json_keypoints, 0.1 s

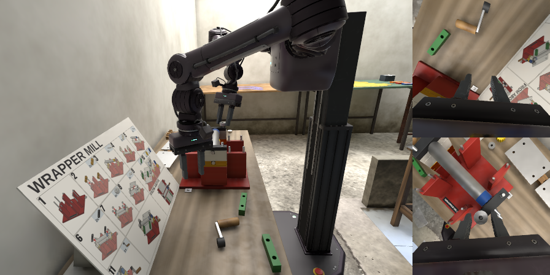R 343 53 179, 22 26 -94, 76 -65 -1, 39. L 430 397 132, 0 0 -100, 87 50 0, 39. Base. Camera 338 960 440, 8 -94 -34, -100 -7 -4
{"right": {"points": [317.2, 20.9, 291.8, 320.5, 71.6, 179.1, 365.5, 33.6, 178.7]}, "left": {"points": [429.2, 397.5, 251.6, 455.2, 412.1, 131.7, 404.1, 382.6, 131.5]}, "base": [0.0, 0.0, 0.000]}

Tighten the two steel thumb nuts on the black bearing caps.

{"right": {"points": [317.1, 21.2, 291.9, 320.4, 71.9, 179.3, 365.3, 34.0, 178.9]}, "left": {"points": [429.1, 397.4, 251.7, 455.1, 412.0, 131.8, 404.0, 382.5, 131.6]}, "base": [0.0, -0.1, 0.000]}
